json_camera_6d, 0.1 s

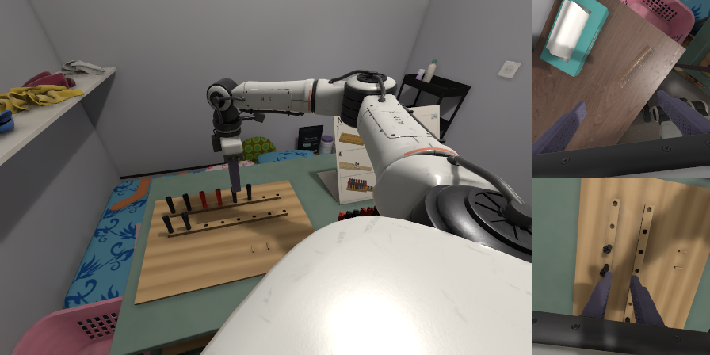R -92 17 659, 2 79 61, 25 59 -77, 34. L -566 308 38, 0 79 62, 57 -50 65, 128. Base. Head -55 38. Camera 1310, 0 -79 -62
{"right": {"position": [-0.092, 0.017, 0.659], "rotation": [0.968, -0.164, 0.189, 0.250, 0.587, -0.770], "gripper": 0.034}, "left": {"position": [-0.566, 0.308, 0.038], "rotation": [-0.819, -0.354, 0.451, 0.574, -0.504, 0.646], "gripper": 0.128}, "base": [0.000, 0.000, 0.000], "head": [-0.960, 0.664]}

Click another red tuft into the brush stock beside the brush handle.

{"right": {"position": [-0.139, 0.016, 0.678], "rotation": [0.968, -0.158, 0.194, 0.250, 0.596, -0.763], "gripper": 0.034}, "left": {"position": [-0.565, 0.309, 0.038], "rotation": [-0.819, -0.354, 0.451, 0.573, -0.505, 0.645], "gripper": 0.128}, "base": [0.000, 0.000, 0.000], "head": [-0.960, 0.664]}
